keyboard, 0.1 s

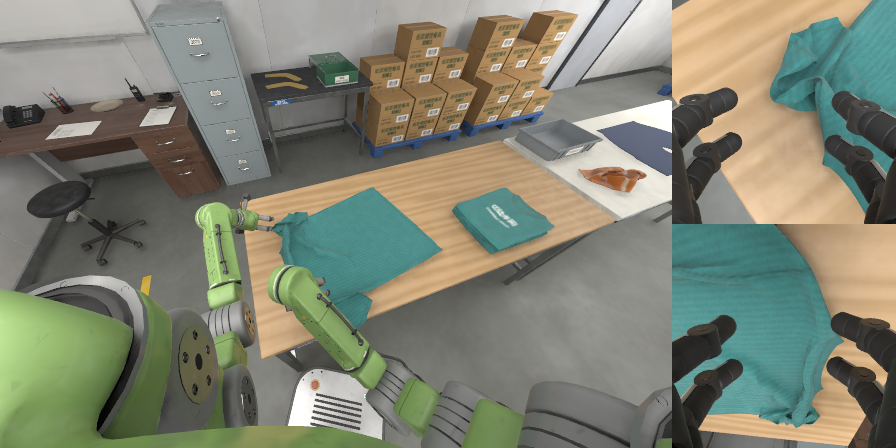R -86 682 253, 2 96 28, -94 11 -33, 65, tips 18 -40 146, 18 41 146, -18 41 146, -18 -41 146. L -292 682 549, 19 79 59, 95 0 -31, 65, tips 18 41 147, 18 -40 147, -18 -40 147, -18 40 147. Base. Head 10 52. Camera 1639, 0 79 62, 100 0 0

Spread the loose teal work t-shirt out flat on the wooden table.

R> a1 L> a1 B 2 -2 0.3
